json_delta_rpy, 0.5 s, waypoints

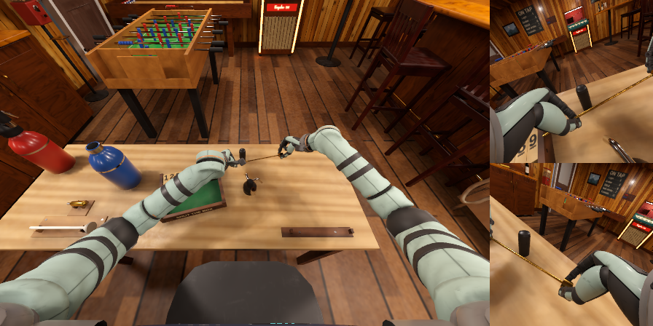R 571 -150 66, -11 41 -91, 97 26 0, 5, tips 13 26 104, 13 50 106, 6 37 55. L 520 37 62, 11 -40 -91, -97 -26 0, 0, tips 13 -36 104, 14 -42 105, 5 -38 55. Base. Head 0 46. Camera 138 -1 581, 60 0 -80, 0 -100 0

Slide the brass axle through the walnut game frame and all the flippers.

{"right": {"position": {"x": 0.1, "y": 0.1, "z": -29.4}, "rotation": {"roll": 0.0, "pitch": 0.0, "yaw": -0.5}, "grip": 0.00, "thumb": {"thumb_x": 0.0, "thumb_y": 7.8, "thumb_z": -1.9}, "index": {"index_x": 1.0, "index_y": -8.1, "index_z": -2.3}, "middle": {"middle_x": -0.1, "middle_y": 0.0, "middle_z": -0.2}}, "left": {"position": {"x": 0.3, "y": -0.3, "z": -29.5}, "rotation": {"roll": -0.1, "pitch": 0.0, "yaw": 0.0}, "thumb": {"thumb_x": 0.4, "thumb_y": -4.6, "thumb_z": -1.3}, "index": {"index_x": 1.0, "index_y": 6.2, "index_z": -2.2}, "middle": {"middle_x": 0.0, "middle_y": 0.5, "middle_z": 0.3}}, "head": {"pan": -0.1, "tilt": 0.1}}
